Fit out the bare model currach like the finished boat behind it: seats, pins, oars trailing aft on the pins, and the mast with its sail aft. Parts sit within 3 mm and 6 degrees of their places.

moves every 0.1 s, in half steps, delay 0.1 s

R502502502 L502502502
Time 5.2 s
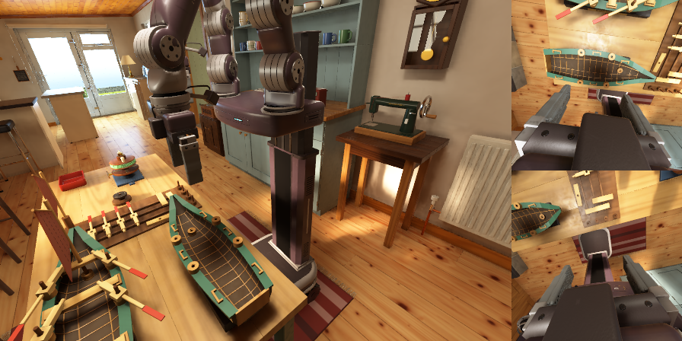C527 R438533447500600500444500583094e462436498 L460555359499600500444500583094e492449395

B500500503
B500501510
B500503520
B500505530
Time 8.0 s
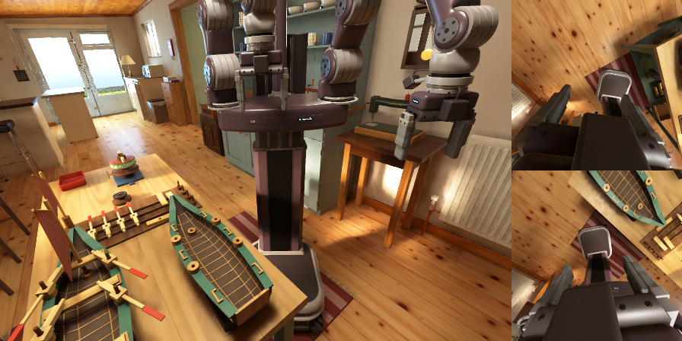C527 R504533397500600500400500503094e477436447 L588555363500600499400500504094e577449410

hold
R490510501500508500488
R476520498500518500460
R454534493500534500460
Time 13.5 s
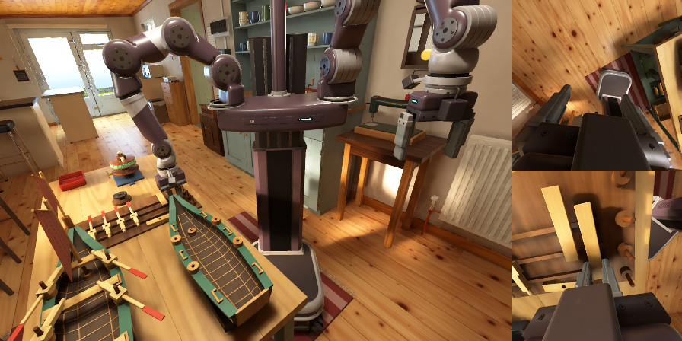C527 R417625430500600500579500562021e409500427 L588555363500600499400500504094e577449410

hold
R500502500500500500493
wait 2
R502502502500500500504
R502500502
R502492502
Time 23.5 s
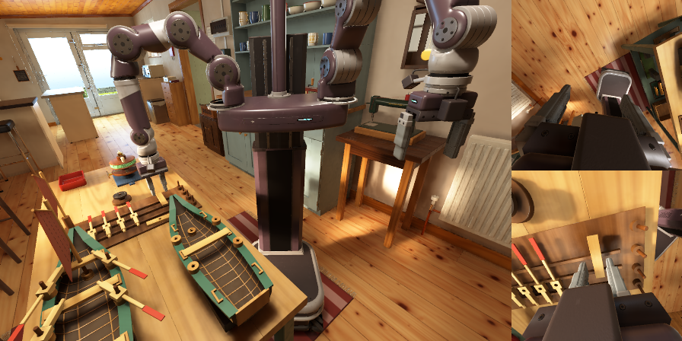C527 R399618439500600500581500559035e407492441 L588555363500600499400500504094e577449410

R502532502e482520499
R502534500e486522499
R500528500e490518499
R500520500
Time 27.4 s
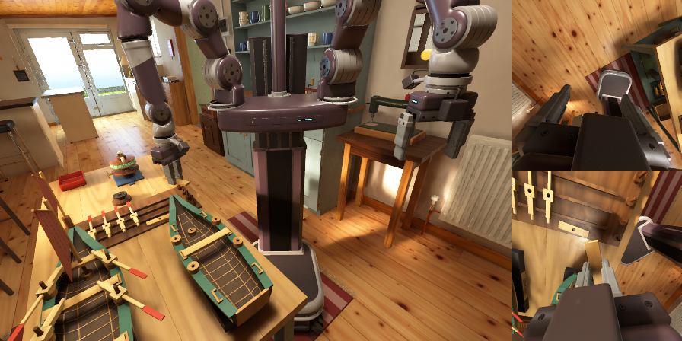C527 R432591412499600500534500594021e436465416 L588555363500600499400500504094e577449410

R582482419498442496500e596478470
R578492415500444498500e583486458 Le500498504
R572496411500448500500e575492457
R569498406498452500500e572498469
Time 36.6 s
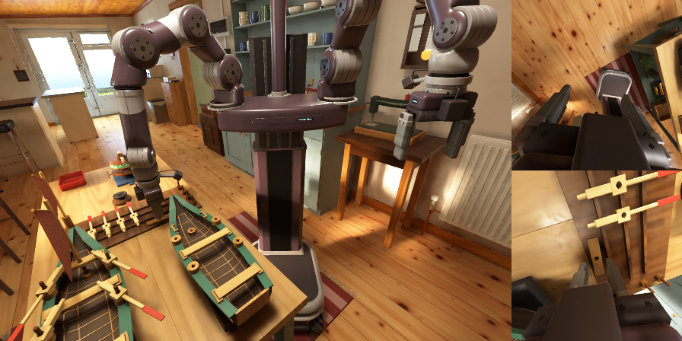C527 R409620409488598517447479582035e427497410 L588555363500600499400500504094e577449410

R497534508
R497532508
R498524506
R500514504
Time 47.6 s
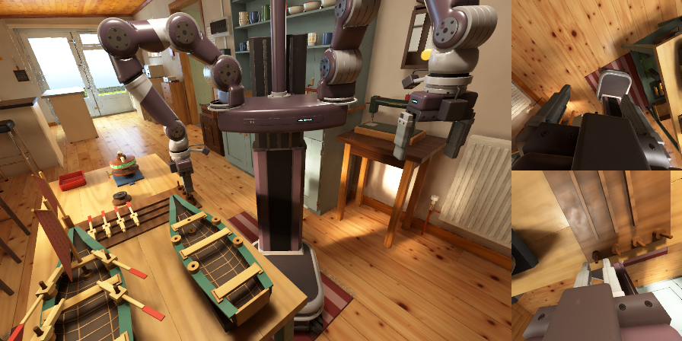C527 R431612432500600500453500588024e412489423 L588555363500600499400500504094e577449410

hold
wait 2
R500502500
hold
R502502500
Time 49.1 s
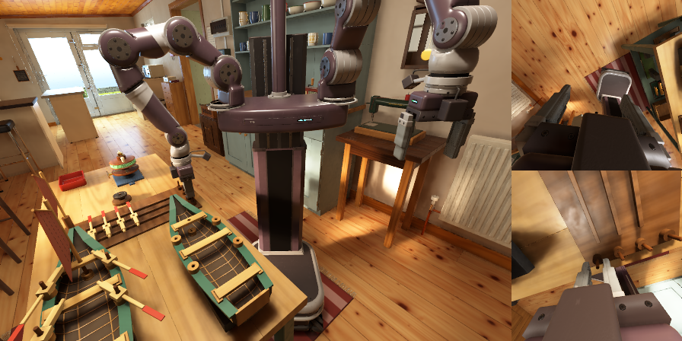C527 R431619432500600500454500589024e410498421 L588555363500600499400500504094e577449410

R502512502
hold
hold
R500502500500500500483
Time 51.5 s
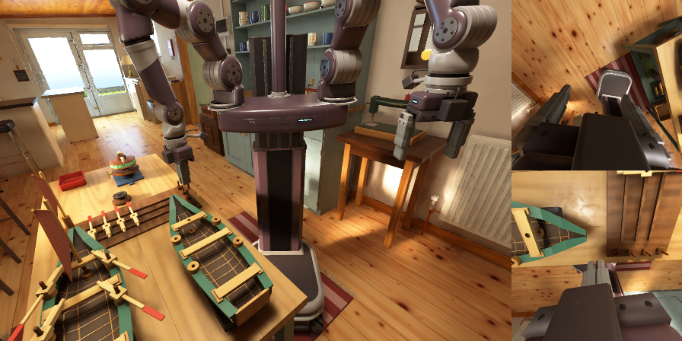C527 R438590408499600501421499562006e442463409 L588555363500600499400500504094e577449410

R532472384498458498500
R532488384500464500500
R534498380500468500500
R534502380498472500500
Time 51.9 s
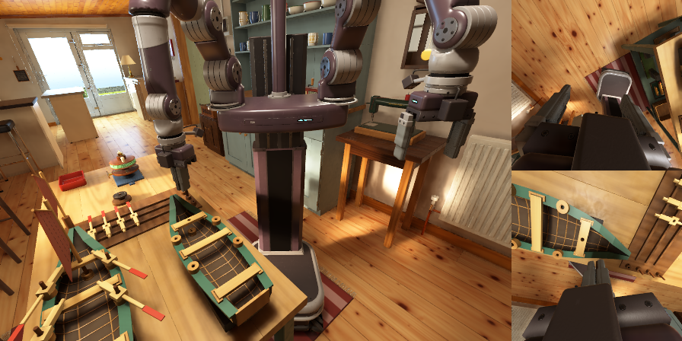C527 R446585384499600501407499537006e454462401 L588555363500600499400500504094e577449410

R536502382498476498500
R536502382498478498500
R534502382498480500500
R534502388498484500500
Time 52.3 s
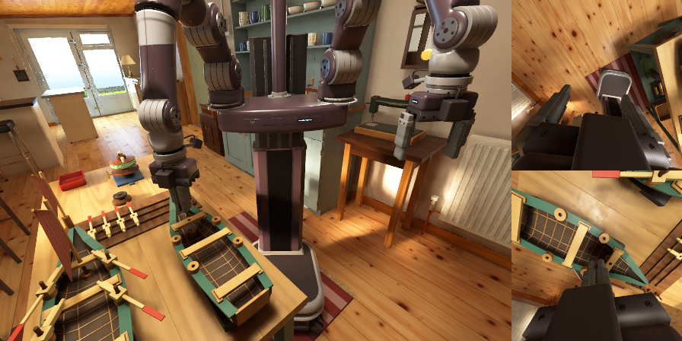C527 R454585358500600501402499520006e461469392 L588555363500600499400500504094e577449410

R531504400498488500500
R523514421498490500500
R518524443
R510526469498496500500
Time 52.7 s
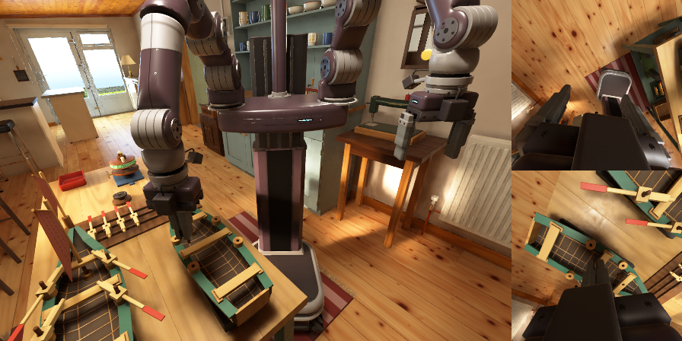C527 R460586339499600501401499511006e465479384 L588555363500600499400500504094e577449410

R503522486
R500514496
hold
hold
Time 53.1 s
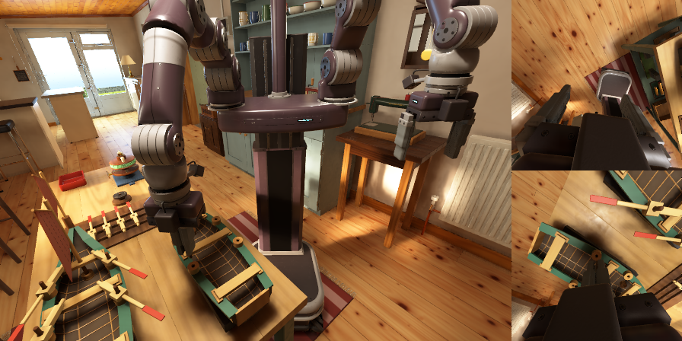C527 R461590336499600501401499510006e465482383 L588555363500600499400500504094e577449410

hold
R500512502
R500522500
R500526498
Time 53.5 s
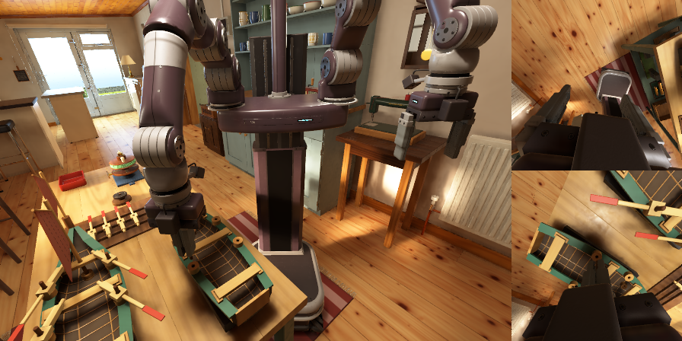C527 R461592336499600501401499510006e465484382 L588555363500600499400500504094e577449410

R502522498
R502514500
hold
hold
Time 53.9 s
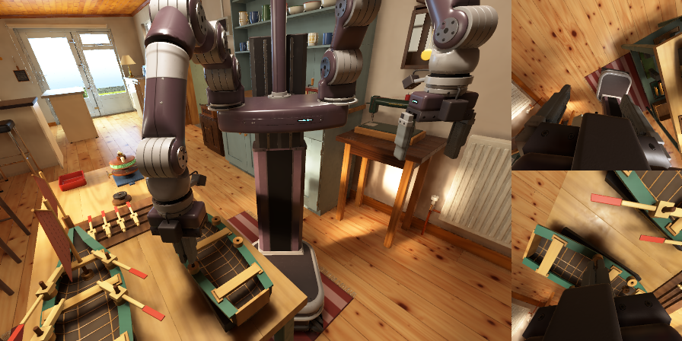C527 R461595336499600501401499510006e465486381 L588555363500600499400500504094e577449410

hold
hold
hold
R498502502
hold
hold
R500500502
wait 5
R500502504
R500504504
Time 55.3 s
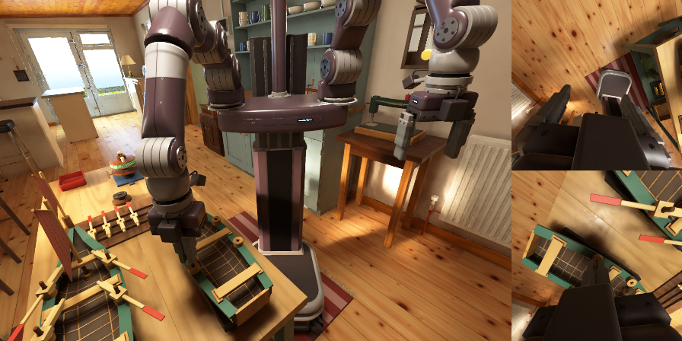C527 R461595336499600501401499510006e465486381 L588555363500600499400500504094e577449410

R500506504
R500510502
R500514502
R500514502
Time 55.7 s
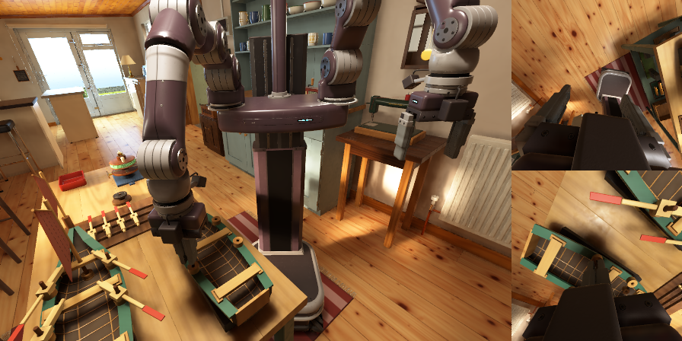C527 R461597336499600501401499510006e465487381 L588555363500600499400500504094e577449410

R500514502
R500512500
hold
hold
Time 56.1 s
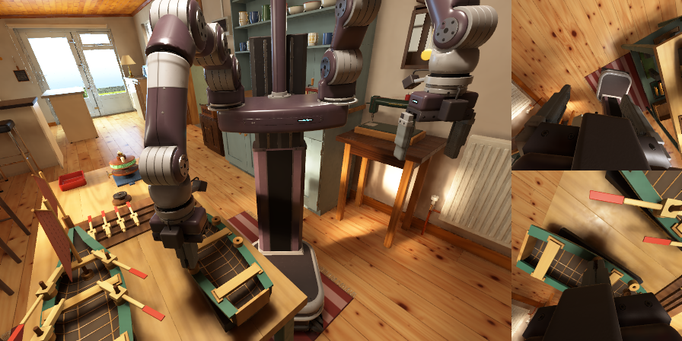C527 R461599336499600501401499510006e465489380 L588555363500600499400500504094e577449410

R500502502500500500513
hold
hold
hold
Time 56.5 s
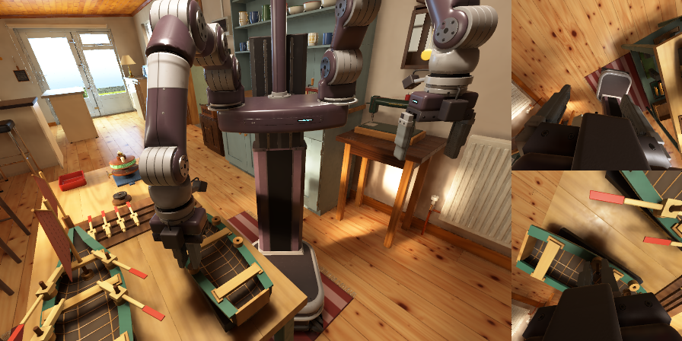C527 R461599336499600501401499510019e465489380 L588555363500600499400500504094e577449410

hold
R500492502
R498482504
R497472508
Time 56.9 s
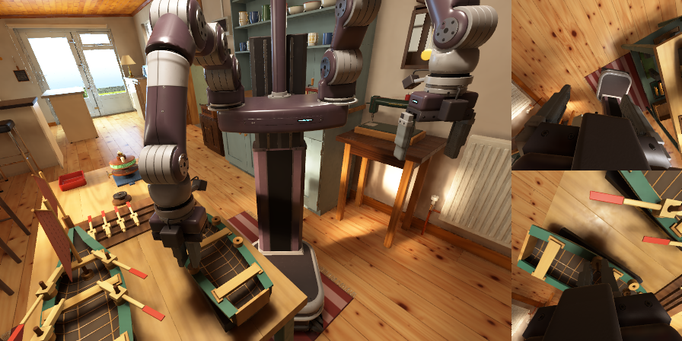C527 R461597336499600501401499510019e465487381 L588555363500600499400500504094e577449410

R495466516500502500503
R490474535500504500500
R482488557500508500500
R472498580500510498500
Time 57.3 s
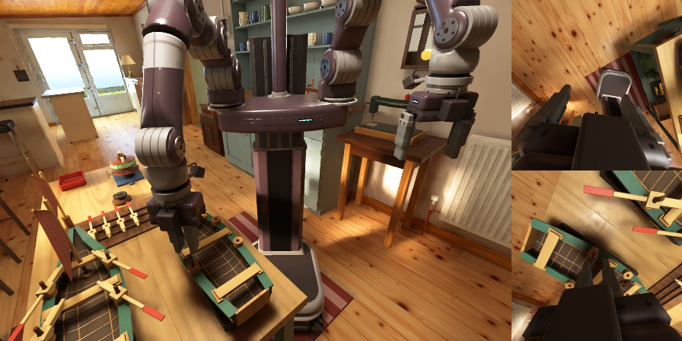C527 R458592343499600500401499513022e464479385 L588555363500600499400500504094e577449410

R467500598500512498500
R464500610500516500500
R462502614500520500503
R462502616502522500500e463464536
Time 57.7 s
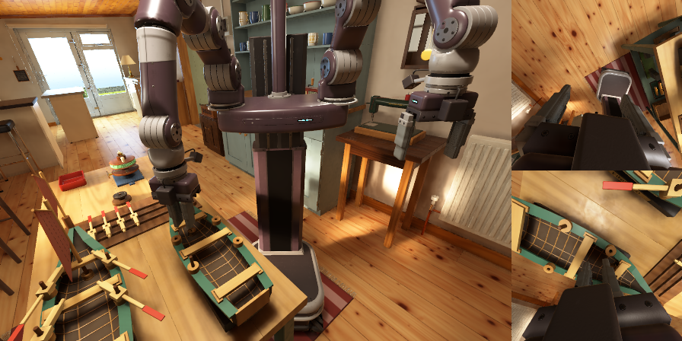C527 R450591365500600499403500525025e457471392 L588555363500600499400500504094e577449410

R464502616502524500500e460468535 Le500494498
R464502614502526500500
R462504614502530500500
R462502614500534500500
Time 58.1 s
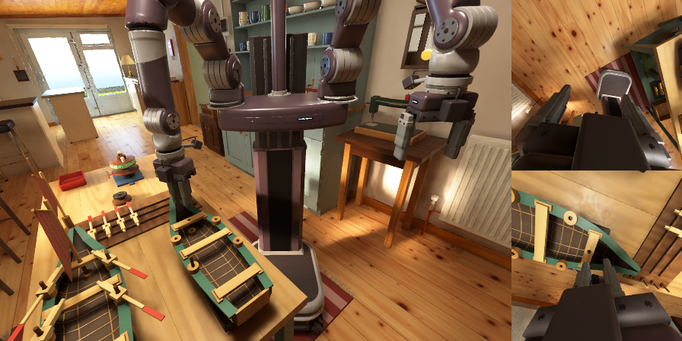C527 R442591389500600500410500543025e447466400 L588555363500600500400500504094e577449410

R464502614500540500500
R464502614500544500500
R464506614502550500500
R464520614502556500500
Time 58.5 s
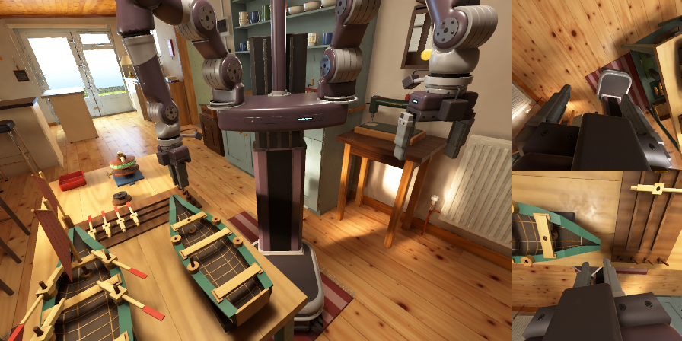C527 R433592413501600499428501569025e432466413 L588555363500600499400500504094e577449410

R462534612502558502500
R463550604502558502500
R468564592502556502500
R477566573502544502500
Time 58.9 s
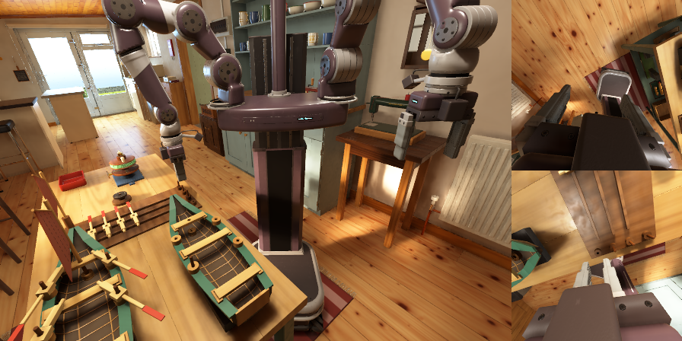C527 R426601435501600499463501593025e414477432 L588555363500600499400500504094e577449410

R482560553502532502500
R490544529502518502500
R495528512
R500516504502502500500
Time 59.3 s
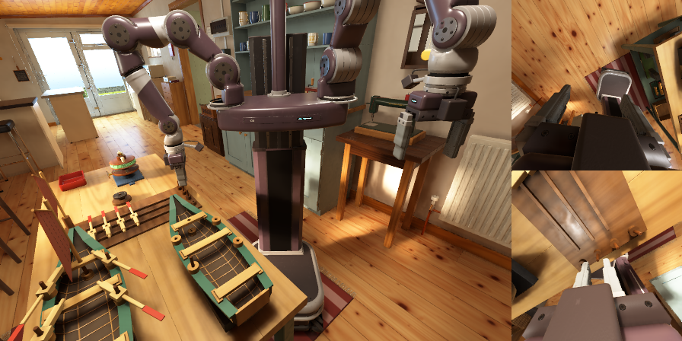C527 R423611442500600499477501597025e407487439 L588555363500600499400500504094e577449410

hold
hold
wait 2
R498508502
R498514502
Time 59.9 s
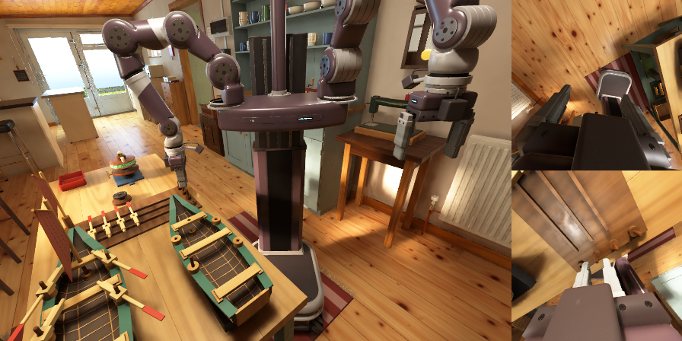C527 R423612442500600500478500597025e407488439 L588555363500600499400500504094e577449410

R498522502
R500530500
R502534500
R502532502
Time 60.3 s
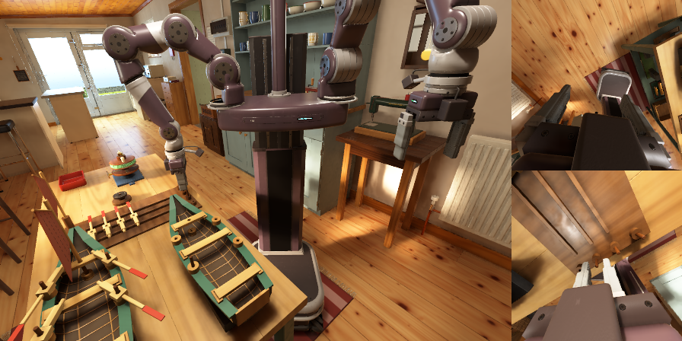C527 R423617442500600500478500597025e405494439 L588555363500600499400500504094e577449410

R500524502
R500514502
R502508500
hold
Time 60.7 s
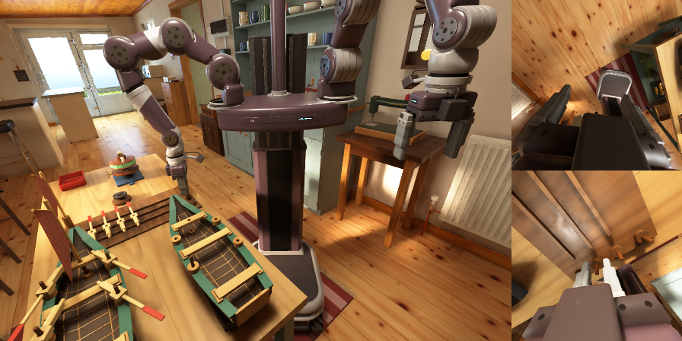C527 R422621443500600500478500597025e404498439 L588555363500600499400500504094e577449410

hold
R500500502500500500482
hold
hold
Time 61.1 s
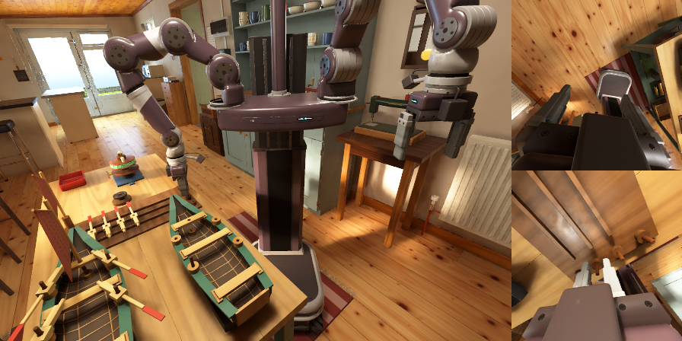C527 R422621443500600500478500597008e404498439 L588555363500600499400500504094e577449410

hold
hold
R502502502500500500497
hold
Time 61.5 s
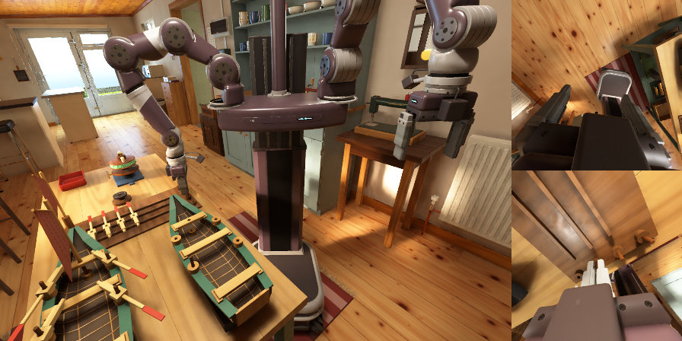C527 R422621442500600500478500597006e404498439 L588555363500600499400500504094e577449410

hold
R502492502500500500507
R502480500
R502462498
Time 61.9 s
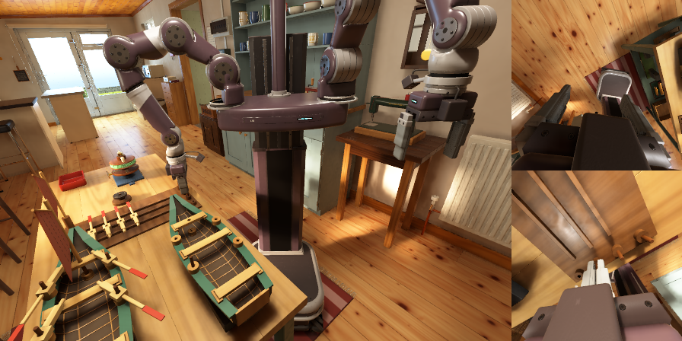C527 R423619442500600500478500597006e405495439 L588555363500600499400500504094e577449410

R502446494500496502500
R509432481500486500500
R517426461500474500500
R525424434500460500500
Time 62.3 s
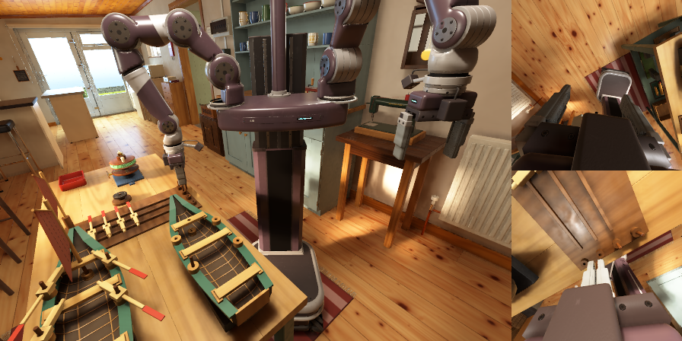C527 R424604438499600500468499595006e412480434 L588555363500600499400500504094e577449410

R530426412498448498500
R535430398498442498500
R538436390498440498500
R542454391498442498500
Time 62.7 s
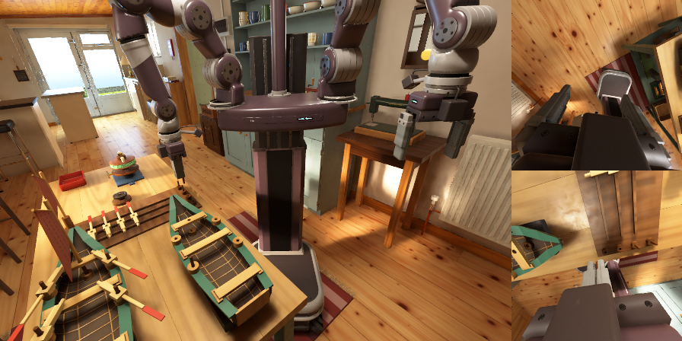C527 R432589416499600500433499575006e433463417 L588555363500600499400500504094e577449410

R545472393498446498500e587468458
R551490397498450500500e577488459
R559502404500452500500e567500454
R565504402500454498500 Le500494502
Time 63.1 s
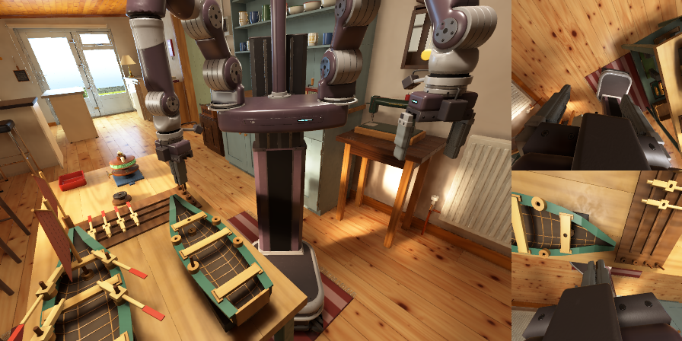C527 R443585394499600501411499545006e450460407 L588555363500600499400500504094e577450411

R571502405498458498500
R578502409498460498500
R584502414498462500500
R590502418498464500500
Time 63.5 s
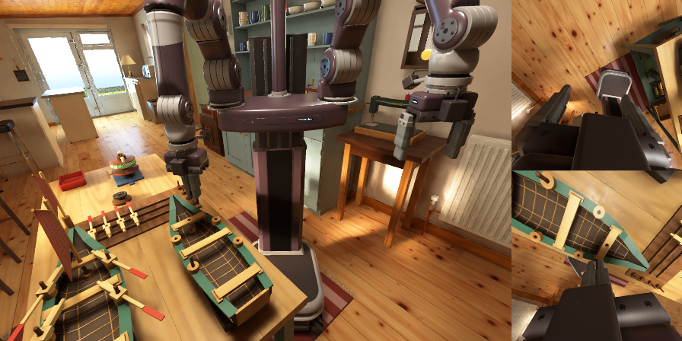C527 R459585375499600501401499517006e463463398 L588555363500600499400500504094e577449410

R592502422498466498500
R587502426498470498500
R581504431498474498500
R564514448498480498500
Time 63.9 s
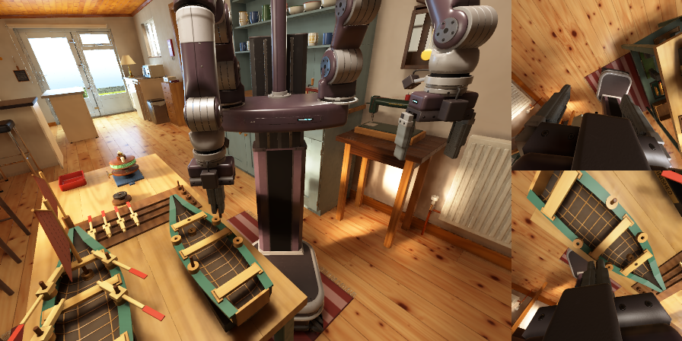C527 R478585359499600500400499495006e476467393 L588555363500600499400500504094e577449410

R544524465498486498500
R523526480
R509522493
R502514500
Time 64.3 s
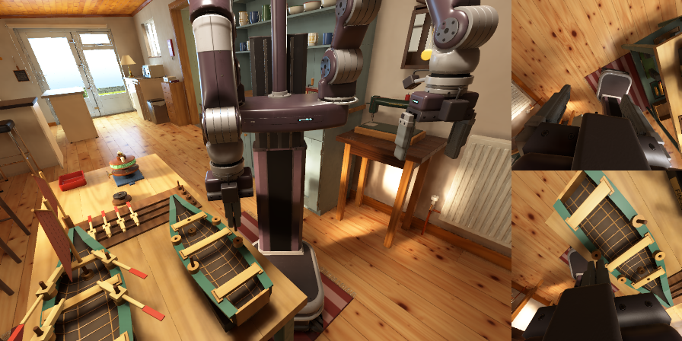C527 R484589354500600500401500489006e480473389 L588555363500600499400500504094e577449410

R500508500
hold
hold
hold
R500510502
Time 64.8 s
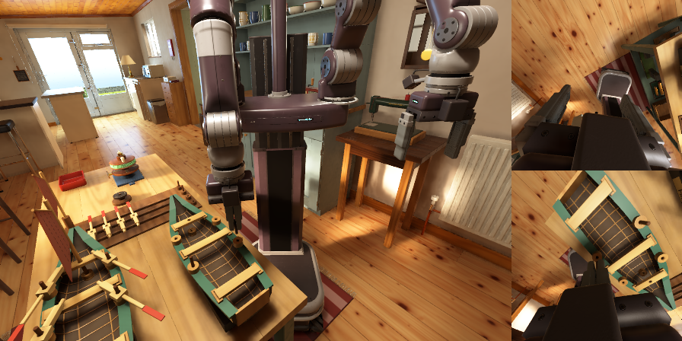C527 R485590354500600499401500489006e480473389 L588555363500600499400500504094e577449410

R500520502502500500500
R500526500
R500524500
R500514502500498502500
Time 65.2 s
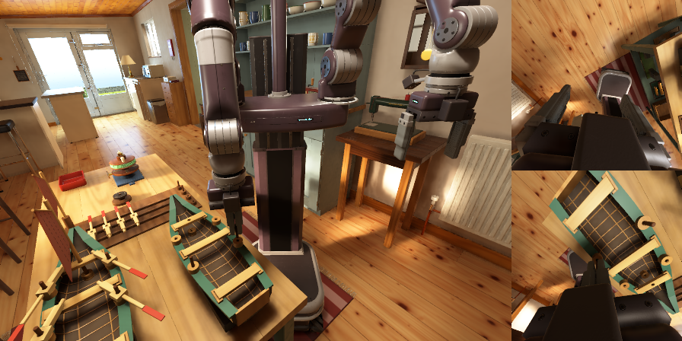C527 R485595353500600501401500489006e481477387 L588555363500600499400500504094e577449410

hold
R500502502500500500500
hold
hold
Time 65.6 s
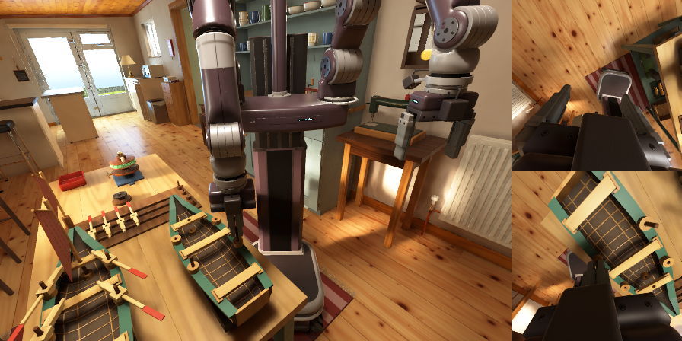C527 R485595353499600501401499488006e481478386 L588555363500600499400500504094e577449410

hold
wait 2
R498502504
hold
R498506504
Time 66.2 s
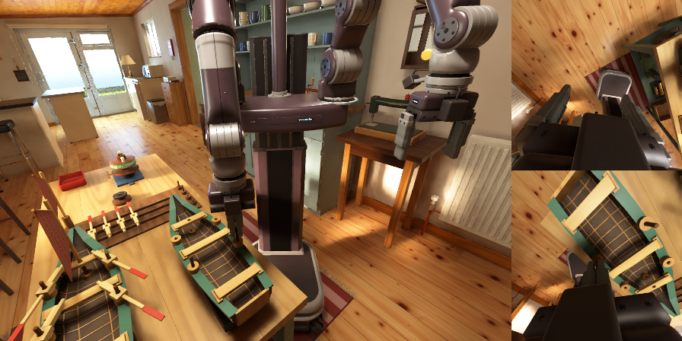C527 R485595354499600501401499488006e481478386 L588555363500600499400500504094e577449410

R498510502
R500514502
R500516502
R498516502
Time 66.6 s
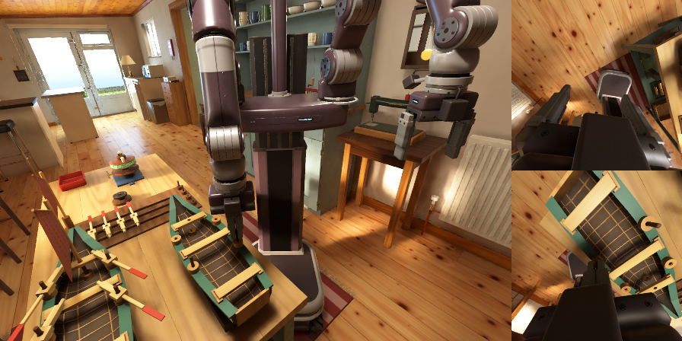C527 R485598354499600501401500488006e481479385 L588555363500600499400500504094e577449410

R498510502
R500506502
hold
hold
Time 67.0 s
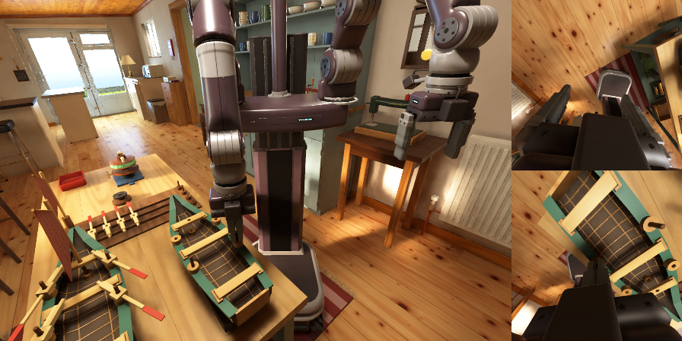C527 R485599354499600501401499488006e481480385 L588555363500600499400500504094e577449410

R498502502500500500513
hold
hold
R500502502
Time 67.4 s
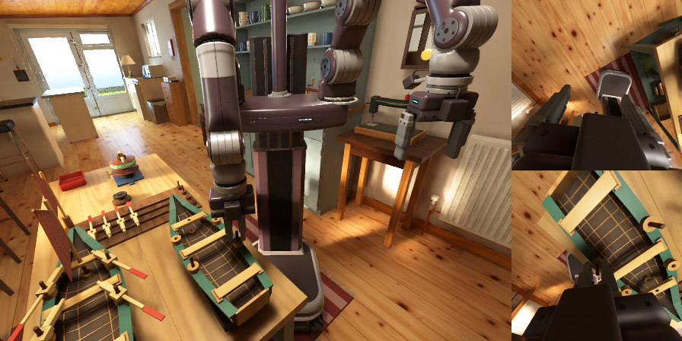C527 R484599354499600501401499488019e481480385 L588555363500600499400500504094e577449410

R500498502
R500488502
R498476504500502500500
R493468508
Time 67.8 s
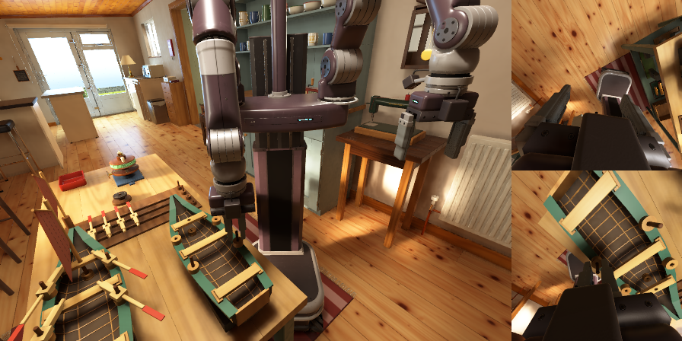C527 R484596354499600501401499489019e481478386 L588555363500600499400500504094e577449410

R483470517500504500503
R468482532500508500500
R449494549500514500500
R432500563500522500500
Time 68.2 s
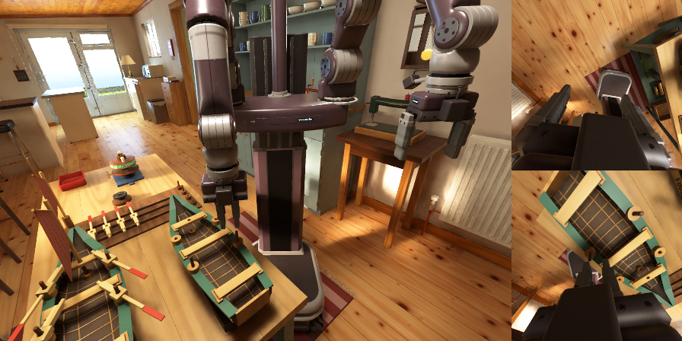C527 R478592360499600500400499495022e476472390 L588555363500600499400500504094e577449410

R419502573500528500500
R412502578500530500500
R412502580500534500503
R416502584500536502500
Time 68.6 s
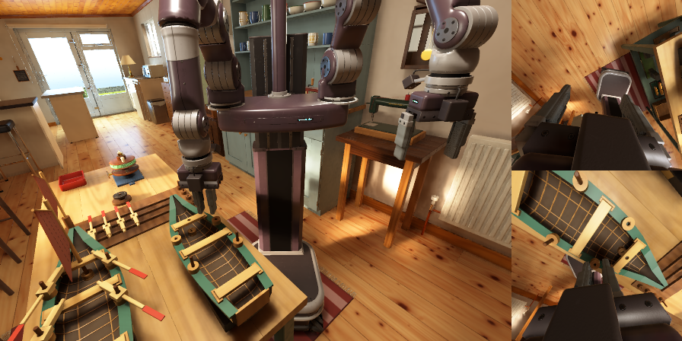C527 R459592375500600500401500517023e462468395 L588555363500600499400500504094e577449410

R422502587500538502500
R426500589502540500500
R430500591502542500500
R433502594500546500500e445490574 Le498494504
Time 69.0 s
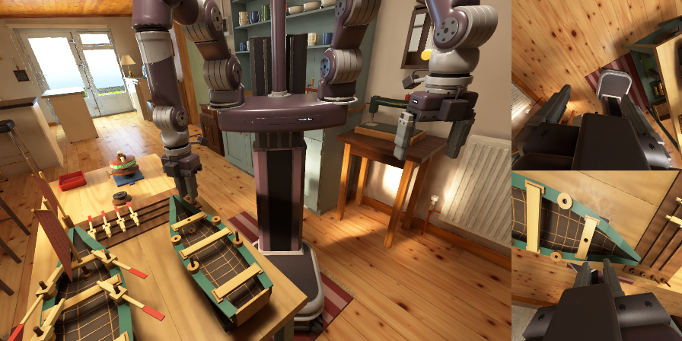C527 R443592394500600500411500545025e447466403 L588555363500600499400500504094e577449410

R439502596500548500500e456492591 Le498494504
R443500598500550500500e465492598 Le498494504
R449500601500554500500e473492600 Le498494504
R453500603500556500500e479492603 Le500494504
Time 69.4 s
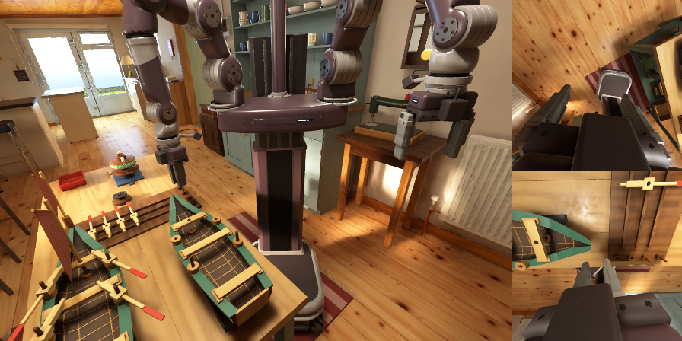C527 R430592416500600500433500574025e435467421 L588555363500600499400500504094e577449410

R455508605500560500500e483500605 Le500494504
R457522607502562500500e487514603 Le500494504
R459540605502560500500e491532600 Le500494504
R459554597500554500500e494546590 Le500494504
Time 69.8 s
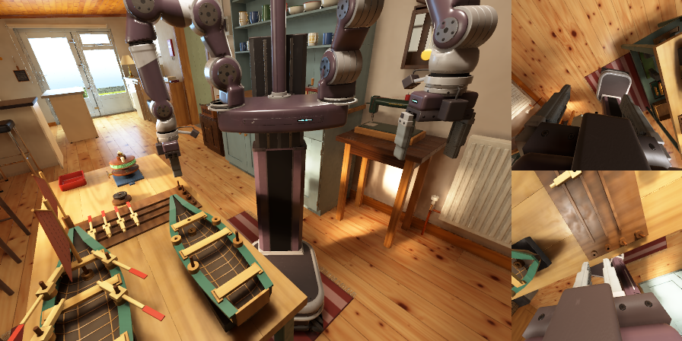C527 R421597439500600500472501596025e426472441 L588555363500600499400500504094e577448409

R464560580500546502500e497552572 Le500494504
R472558558502534502500
R479548537502520500500
R489532519
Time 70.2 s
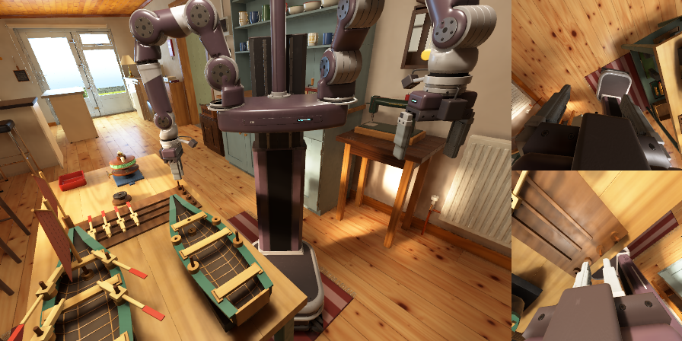C527 R416609452501600500497500600025e422484453 L588555363500600499400500504094e577448409

R493518508500504502500
R496508502
Re516496499 Le497502512
hold
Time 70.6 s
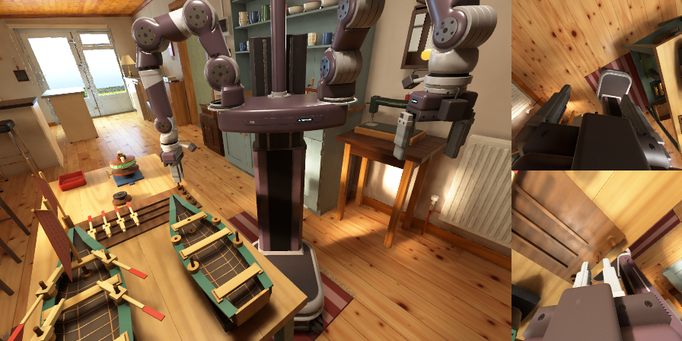C527 R415611453500600500499500600025e422486454 L588555363500600499400500504094e577448409

hold
hold
R500504500
hold
